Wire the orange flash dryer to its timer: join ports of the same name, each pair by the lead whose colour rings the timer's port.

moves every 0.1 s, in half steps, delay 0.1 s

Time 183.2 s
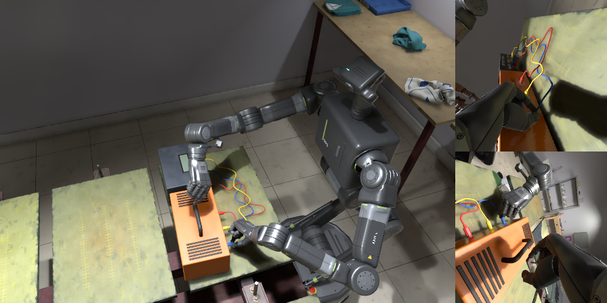C547 R476769447455584470554499416016t515525624i515568625m506543574r490540566l479539559e526758533 L512807425442580486525500403000t518461624i517445625m507456566r490458559l479459553e611793386

R543500546498506501500t501508498i501492498r500500499l500500499 L511504500t497509500i498491500m500500507r500501503l500501506
R567500566499508503500t500501500i500499500r499500500l501500500 L512502501t499510501i499491500e512506501
R587498581499508503500t500507498i500493498r500500499 L513490505i499493500r500500502
R592498586499508503500t501515495i502486495m500500497r500500497l500500498 L514474507i500497500m499500502r500500502l500500501
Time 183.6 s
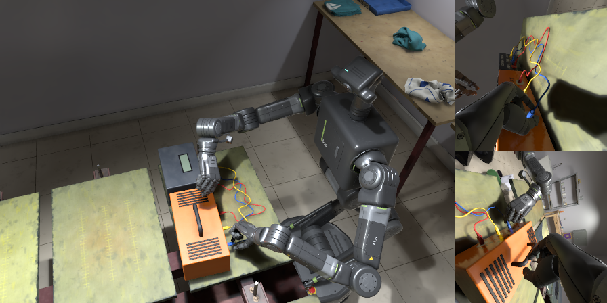C547 R485770456453584472550500414008t516530624i516563625m506543574r490540566l479539559e525767544 L513808424442580485526500403009t515470624i515436625m507456572r490459562l479461559e613793385

R584502585499510503500t500501500i500499500m500501500r501500500l500500501 L524456509t500501500r500500502
R568514583499514503500t501506499i501494499m500500499r500500499l500500499 L536442512i500501500m500500501r500500502
R539534581499518503500t499490504i498510504m500500502r500500502l500500502 L553434515r500500502
R508556580499522503500l500500501 L564436519
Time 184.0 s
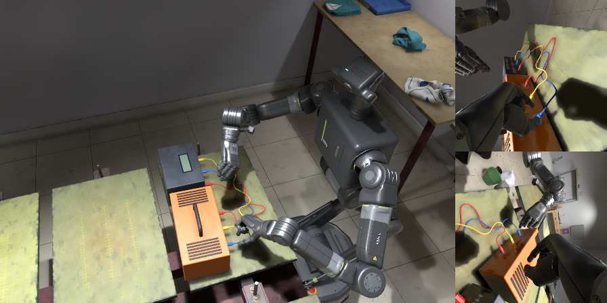C547 R501772473448582475543500410000t516537622i517556623m506543573r490540565l479539559e527778561 L519799426442580485526500403011t515471624i515435625m506456574r490459565l478461559e615790383

R484574575500522504500t499492502 L557448518r500501501
R473586567498518505500 L539466513
R469590558499510503500 L520482506
R469588549i500501500
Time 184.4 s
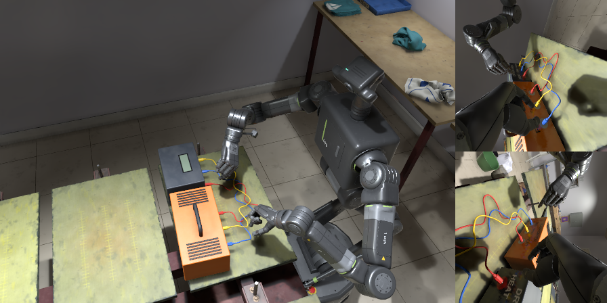C547 R498788488443580482530500405010t515529624i515564626m506543574r490540566l479539560e535788578 L529790428442580484526500403011t515471624i515435625m507456574r490460566l478461559e620785379

R473570537500502500500 L501498502
R484546523
R492522510
hold
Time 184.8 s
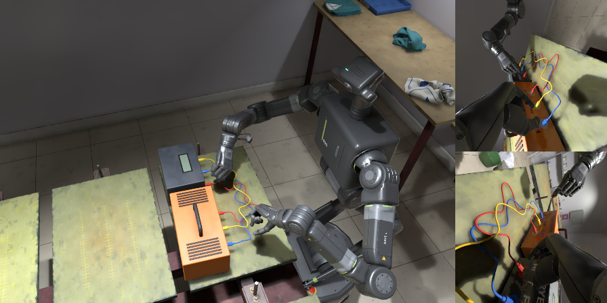C547 R493801494442580482529500404010t515529624i515564626m506543574r490540566l479539560e542794586 L529789429442580485526500403011t515471624i515435625m507456574r490460566l479461559e620785379

hold
R503498501
hold
R500508500
R496526495500502500500
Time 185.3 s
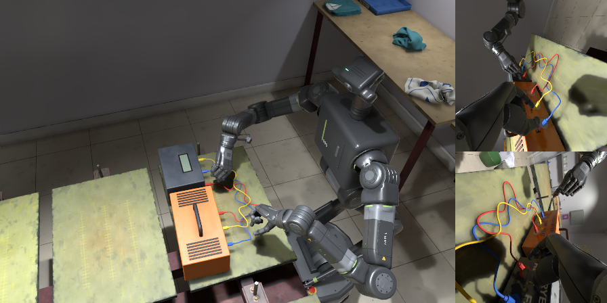C547 R493801494442580483529500404010t515529624i515564626m506543574r490540566l479539560e543794586 L529789428442580485526500403011t515471624i515435625m507456574r490460566l479461559e620785379

R495538494500504500500
R497534497
R498520501
R501508502
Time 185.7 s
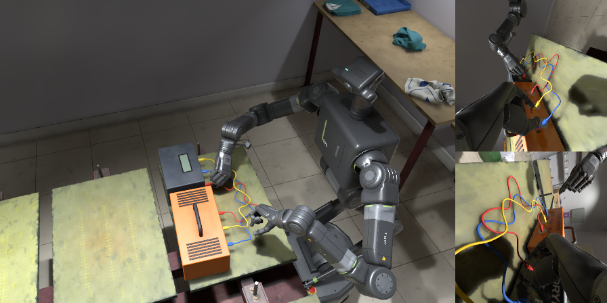C547 R492808493442580484527500404010t515529624i515564626m506543574r490540566l479539560e545797586 L529789428442580485526500403011t515471624i515435625m507456574r490460566l479461559e620785379

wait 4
R500498500
hold
hold
hold
Rt500505500i500494500
hold
Rt500505500i500494500
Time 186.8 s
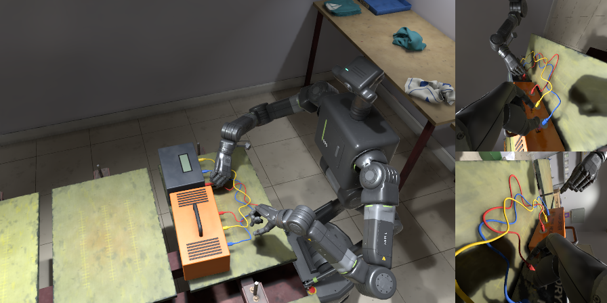C547 R492809493442580484527500404007t515531624i515562626m506543574r490540566l479539560e545797586 L529789428442580485526500403011t515471624i515435625m507456574r490460566l479461559e620785379

Rt500505500i501495500
Rt500504500
Rt500502499i501496499
Rt500506498i501493497m500500498r500500498l500500498
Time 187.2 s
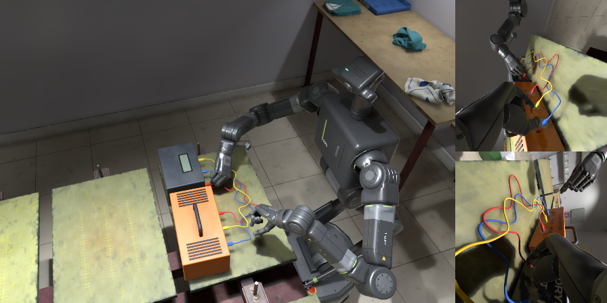C547 R492809493442580484527500404000t515535625i516556626m506543574r490540566l479539560e545797586 L529789428442580485526500403011t515471624i515435625m507456574r490460566l479461559e620785379

Rt500505498m500500497r500500497l501500497
Rt500504499i500496499m500500497
Rm500500497r500500497l501500497
Rt500504499m500500497r500500497
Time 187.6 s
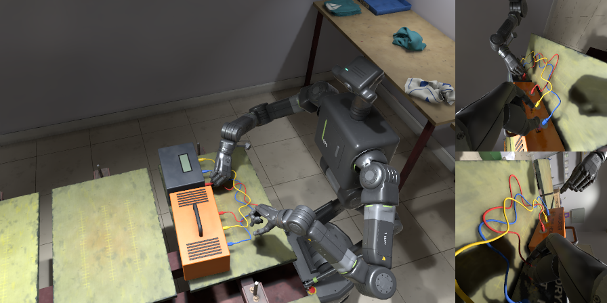C547 R492809493442580484527500404000t515536624i516554625m506543571r490540563l479539557e545797586 L529789428442580485526500403011t515471624i515435625m507456574r490460566l479461559e620785379

Ri501495499m500500497
Rt500505499r500501498l500501499
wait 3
Rt500504499i500497499r499500500
Rt500499499i499502499m500500502r500500502l500500502
Rt500495500i499509500l500498503
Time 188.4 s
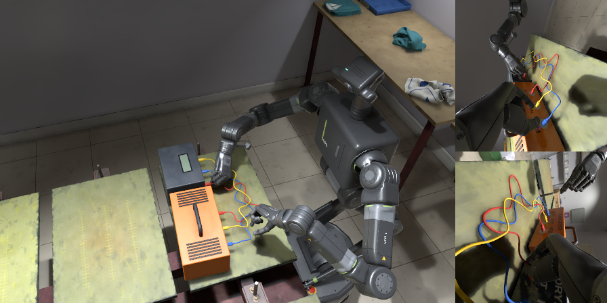C547 R492809493442580484527500404000t515536624i516554626m506543568r490541560l479540555e545797586 L529789428442580485526500403011t515471624i515435625m507456574r490460566l479461559e620785379

Rt500493500i499510500m500500502r500500502
Rt500493500i499509500m500500502r500500502l500499503
Rt500496500m500500502
Rt500499500m500500502r500500502
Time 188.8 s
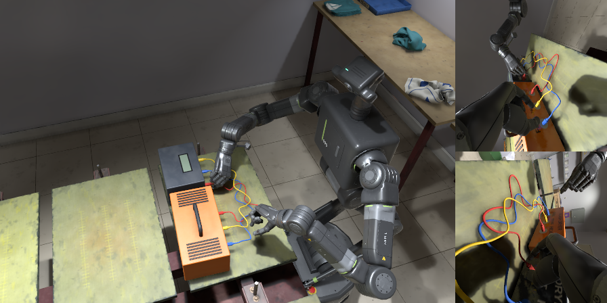C547 R492809493442580484527500404010t515529624i515564625m506543571r490541563l478538558e545797586 L529789428442580485526500403011t515471624i515435625m507456574r490460566l479461559e620785379

Rm500500502r500500502
Rm500500502
R501500502m500500502r500500502
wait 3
Rt500503500i500498500
R501500502t500505500i500496500
